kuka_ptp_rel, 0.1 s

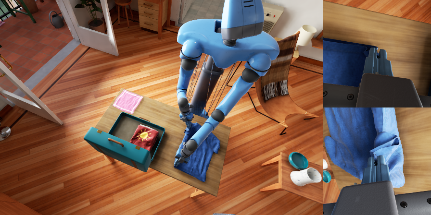R joints -5 -12 144 22 -105 32, 381 -105 114, 36 40 -84, -18 -85 -49, 3. L joints -30 42 57 3 -70 20, 674 -146 53, 39 -29 -88, -21 -95 22, 4. Torso joints 599. Base. Camera 998 -238 1310, -52 -8 -85, -22 97 4

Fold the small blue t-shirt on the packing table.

R: PTP_REL {A1 -4.14, A2 0.93, A3 -1.06, A4 -2.74, A5 0.91, A6 0.80}
R: GRIP(0.1)
L: PTP_REL {A1 0.77, A2 -0.25, A3 0.28, A4 1.40, A5 -0.26, A6 -1.13}
L: GRIP(6.0)
